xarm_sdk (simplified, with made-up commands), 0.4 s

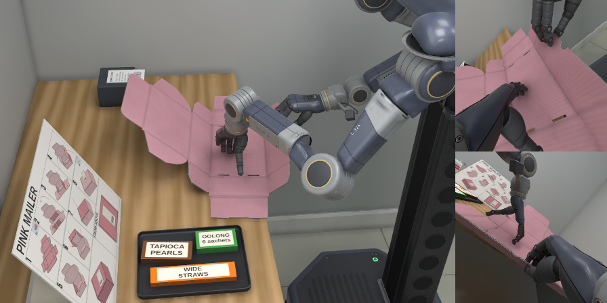R 292 -166 45, 56 3 -83, 83 0 56, 0, tips 15 41 124, 22 54 124, 4 53 124, -12 53 120, -27 53 108. L 434 -49 25, 6 24 -97, -4 97 24, 96, tips 15 26 115, 20 -119 116, 5 -115 117, -12 -121 113, -28 -117 92. Base. Camera 590 1272 1080, -8 -79 -61, -100 9 1
right.set_servo_cartesian([292.2, -165.7, 44.8, 145.6, -1.4, 90.7])
right.set_gripper_position(0)
right.move_thumb(15.4, 40.9, 123.8)
right.move_index(22.4, 53.8, 124.4)
right.move_middle(3.6, 53.5, 123.7)
right.move_ring(-11.6, 52.6, 120.2)
right.move_little(-26.7, 52.9, 108.2)
left.set_servo_cartesian([434.2, -49.1, 24.6, 166.0, 4.0, -178.8])
left.set_gripper_position(850)
left.move_thumb(15.0, 25.9, 115.3)
left.move_index(20.4, -119.1, 115.8)
left.move_middle(5.0, -114.7, 116.6)
left.move_ring(-12.5, -120.7, 113.3)
left.move_little(-28.1, -117.0, 92.2)
base.move(0.0, 0.0, 0.0)

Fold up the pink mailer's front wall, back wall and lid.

right.set_servo_cartesian([310.7, -166.8, 59.7, 161.8, -1.6, 90.2])
right.move_thumb(17.1, 68.3, 109.8)
right.move_index(19.9, 39.4, 118.2)
right.move_middle(4.1, 46.9, 120.9)
right.move_ring(-11.5, 51.6, 119.8)
right.move_little(-26.7, 52.8, 108.2)
left.set_servo_cartesian([432.5, -46.1, 13.6, 162.8, 3.4, -178.8])
left.move_thumb(15.2, 26.0, 115.2)
left.move_index(20.7, -119.2, 115.9)
left.move_middle(1.6, -129.6, 116.1)
left.move_ring(-12.5, -120.2, 112.7)
left.move_little(-28.8, -116.7, 92.3)
base.move(0.0, -0.1, 0.0)
